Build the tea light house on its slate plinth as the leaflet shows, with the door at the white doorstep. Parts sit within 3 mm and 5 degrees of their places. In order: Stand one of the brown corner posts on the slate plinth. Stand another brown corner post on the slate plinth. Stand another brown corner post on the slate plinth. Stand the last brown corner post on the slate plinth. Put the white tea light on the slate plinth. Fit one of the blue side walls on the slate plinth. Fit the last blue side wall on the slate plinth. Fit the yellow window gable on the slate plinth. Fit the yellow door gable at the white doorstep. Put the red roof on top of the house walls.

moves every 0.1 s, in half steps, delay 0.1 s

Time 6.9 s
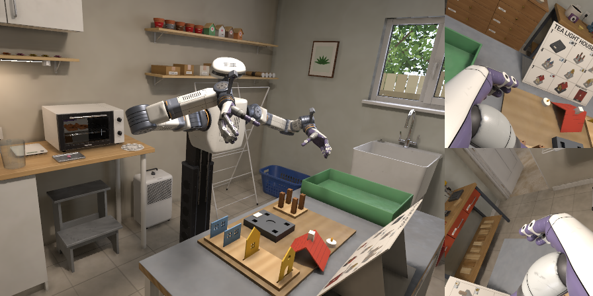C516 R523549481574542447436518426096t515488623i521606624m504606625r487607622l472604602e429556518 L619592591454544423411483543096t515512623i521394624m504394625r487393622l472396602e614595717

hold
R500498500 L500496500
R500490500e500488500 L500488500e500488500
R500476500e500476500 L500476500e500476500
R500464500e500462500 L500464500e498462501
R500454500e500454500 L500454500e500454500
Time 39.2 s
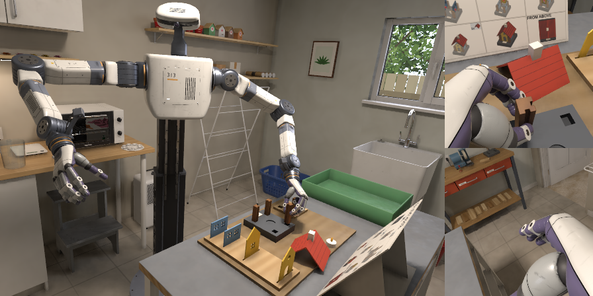C516 R420584431576564497496500400096t515488623i521606624m504606625r487607622l472604602e333519512 L579641520457580457427497568016t515469624i524439625m506437625r490457556l478459551e580555625

L500512500
L500512500
L501512502
L501512502
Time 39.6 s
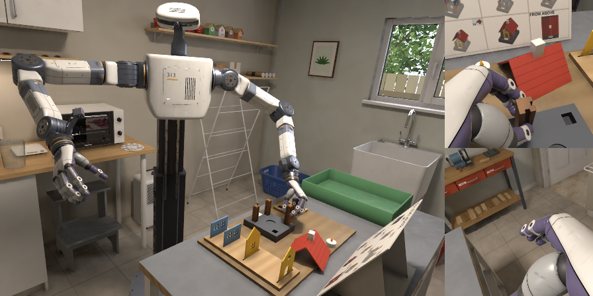C516 R420584431576564497496500400096t515488623i521606624m504606625r487607622l472604602e333519512 L579643520457580457427497568016t515469624i524439625m506437625r490457556l478459551e580557624

L500512500
L500512500
L500512500
L500512500
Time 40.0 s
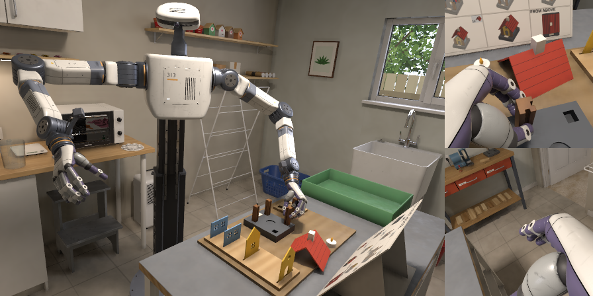C516 R420584431576564497496500400096t515488623i521606624m504606625r487607622l472604602e333519512 L579645520457580457427497568016t515469624i524439625m506437625r490457556l478459551e579559624

L500508500
hold
hold
Lt501494499i499505499m500502500
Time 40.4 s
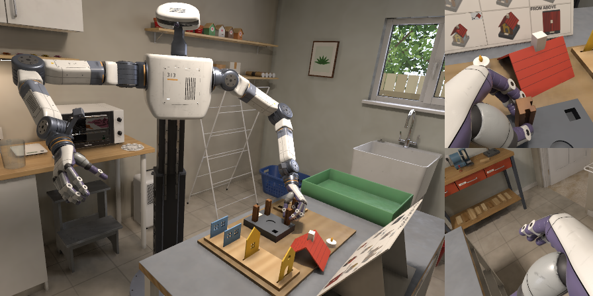C516 R420584431576564497496500400096t515488623i521606624m504606625r487607622l472604602e333519512 L579647520457580457427497568016t515469624i524439625m506437625r490457556l478459551e578560624

L501496502t500498500i500502500m500501500
L508482507t500501500i500499500m500499500
L518464518t500503500i500497500m500497500
L527444538502500499500t500505500i500495500m500495500
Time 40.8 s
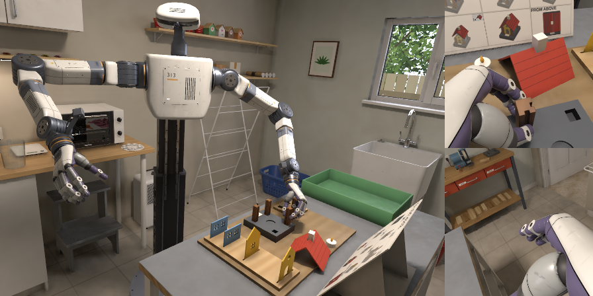C516 R420584431576564497496500400096t515488623i521606624m504606625r487607622l472604602e333519512 L581644521457580457427497568020t515471625i524437626m506436625r490457556l478459551e579557625

L533434555503500496500t500509500i500490500m500492500r500502504l500500503
L533442564504502494500t500506500l500501503
L530460566505502493500r500502507l501502506
L528474567505502493500
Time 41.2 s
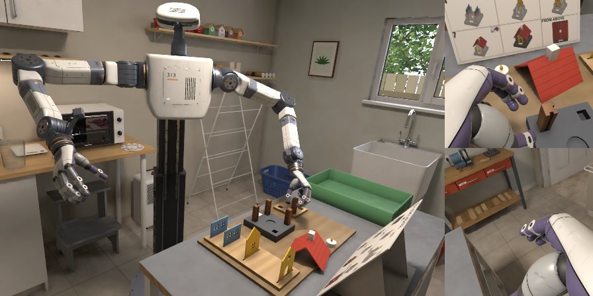C516 R420583431576564497496500400096t515488623i521606624m504606625r487607622l472604602e333519512 L587633533460582459427498568035t515478625i524427626m506428625r490459561l478460555e582543633

L530486572505502493500r500500504l500500503
L533496577504504494500r500500502l500500502
L536512583505502493500r500500502
L536532583505502493500i499501499
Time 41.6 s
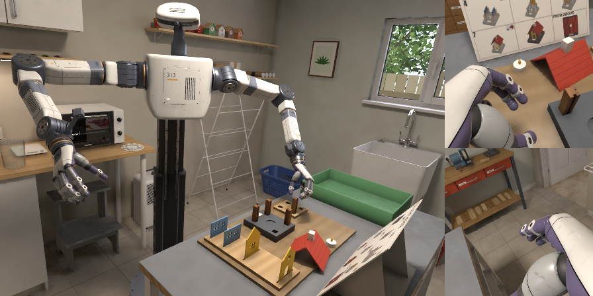C516 R420584431576564497496500400096t515488623i521606624m504606625r487607622l472604602e333519512 L593632546463585463428499569036t515478625i524427626m506428625r490460565l479461559e580537641

L531550569r500500501l500500501
L521562543503502496500
L508554516
L501532502
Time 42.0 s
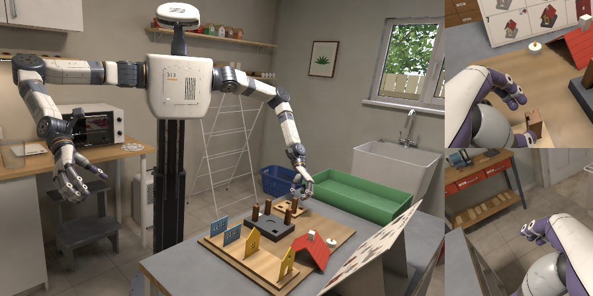C516 R420583431576564497496500400096t515488623i521606624m504606625r487607622l472604602e333519512 L597642556465587465429500570035t515479625i523428625m506428625r490460566l478461560e577543645

hold
hold
hold
L493514495
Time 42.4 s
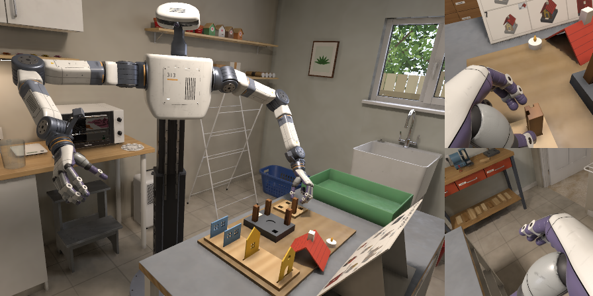C516 R420584431576564497496500400096t515488623i521606624m504606625r487607622l472604602e333519512 L597643556465587465429500570035t515479625i523428625m506428625r490460566l478461560e576544644

L488528488t500496499i500503500m500504500
L486536485
L489532486t500497500i500503501
L491520491t500498500i500499501
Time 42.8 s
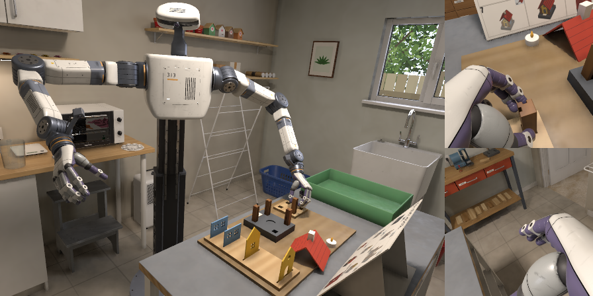C516 R420584431576565497496500400096t515488623i521606624m504606625r487607622l472604602e333519512 L595649554465587465429500570029t515475624i523431625m506431625r490460566l478461560e575550642

Lt500493499i500502500m500503499r500500498l501500498
Lt500499500m500501500r499500500l501500500
Lt500496499i500504499m500503499r500500499l500500499
Lt500498501i500505500m500504501r500500501l500500501
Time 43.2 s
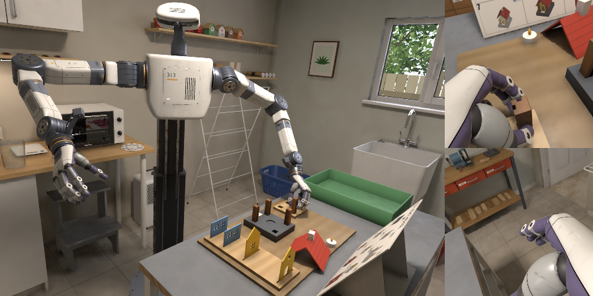C516 R420583431576564497496500400096t515488623i521606624m504606625r487607622l472604602e333519512 L594650553465587465429500570023t515471624i523433625m506434625r490460565l479461559e575551642

hold
Lt500498501i500504501m500504501
Lt500501500i500505500m500505500
Lt500498500i500501500m500501500
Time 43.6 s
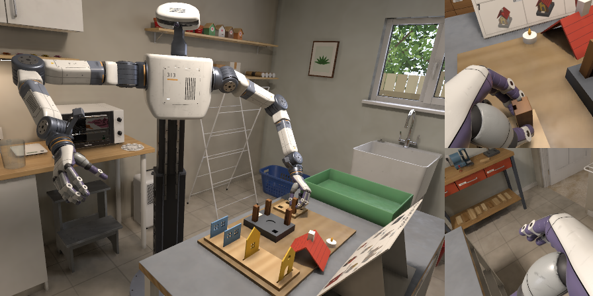C516 R420584431576564497496500400096t515488623i521606624m504606625r487607622l472604602e333519512 L594650553465587465429500570018t515471625i523438626m506438626r490460566l479461559e575551642

Lt500493498i500501499m500502499
Lt501487497i500502499m500503498r500500497l500500497
Lt501489497i500504499l501500497
Li499505499m499505498r500500497
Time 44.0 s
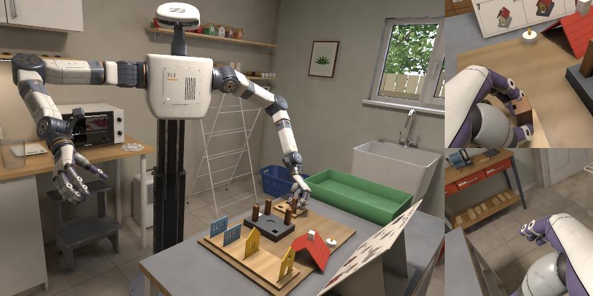C516 R420584431576564497496500400096t515488623i521606624m504606625r487607622l472604602e333519512 L594650553465587465429500570016t515468624i524437626m507437626r490460563l479461557e575551642

L500488500m499506498r500500497l501499498
L500466500l500500498
L496442495500494500500r500500497l500500498
L489428487500482500500m500505498r500500497l500500498
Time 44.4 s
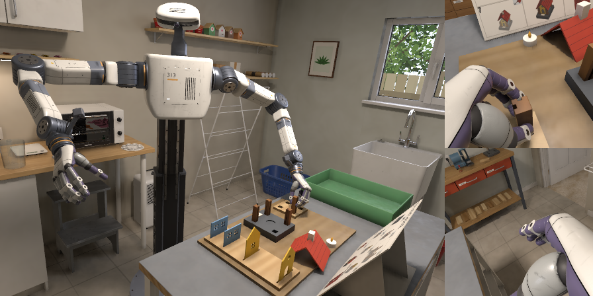C516 R420584431576564497496500400096t515488623i521606624m504606625r487607622l472604602e333519512 L594644553466587465428500569016t515469624i523438626m506438626r490460560l479460555e576546644

L480428476500470500500
L477432471500462500500r500499498l500499498
L475438467500458500500e485504520
L474442466500456500500e487516511
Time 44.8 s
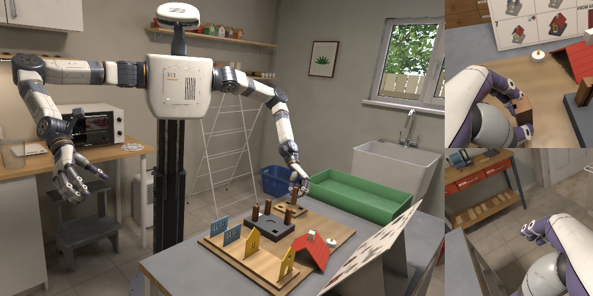C516 R420584431576564497496500400096t515488623i521606624m504606625r487607622l472604602e333519512 L590632548475587458414500552016t515469624i523438626m506438626r490459558l478459552e574543648

L473446462498456501500r500499499l500499499
L471452458498458501500
L469464455500458500500
L466472452500458500500t500491498r499499499
